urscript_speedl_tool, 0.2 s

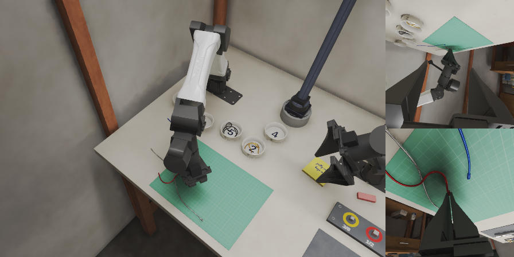R -16 805 450, 13 95 -29, 92 0 39, 4. L 323 672 406, -76 63 15, -20 -1 -98, 75. Camera 831, 0 78 62, 100 1 0

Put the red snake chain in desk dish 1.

speedl(in_tool([-0.026, -0.114, -0.218, 0.33, 0.02, 0.06]), a=5) # right
rq_move(255) # right
speedl(in_tool([0.000, 0.000, 0.000, 0.00, 0.00, 0.00]), a=5) # left
rq_move(0) # left
